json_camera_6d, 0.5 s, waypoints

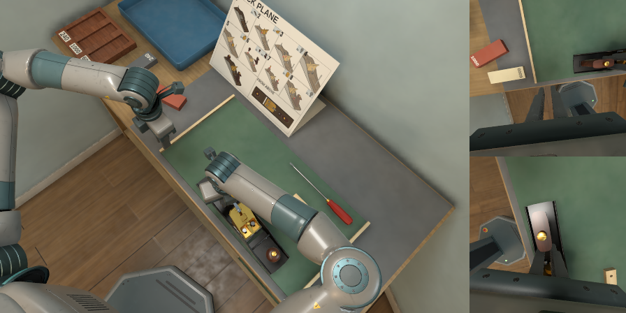R -23 135 997, 0 40 92, 94 -32 13, 14. L -204 -44 946, 0 40 92, 66 69 -30, 17. Base. Camera 1012, 0 -40 -92
{"right": {"position": [-0.023, 0.135, 0.997], "rotation": [-0.346, -0.861, 0.373, 0.938, -0.319, 0.133], "gripper": 0.014}, "left": {"position": [-0.204, -0.044, 0.946], "rotation": [0.749, -0.609, 0.262, 0.663, 0.687, -0.299], "gripper": 0.017}, "base": [0.000, 0.000, 0.000]}

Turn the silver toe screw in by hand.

{"right": {"position": [-0.020, 0.143, 0.994], "rotation": [-0.633, -0.709, 0.309, 0.774, -0.583, 0.248], "gripper": 0.014}, "left": {"position": [-0.204, -0.044, 0.946], "rotation": [0.749, -0.609, 0.262, 0.663, 0.687, -0.298], "gripper": 0.017}, "base": [0.000, 0.000, 0.000]}
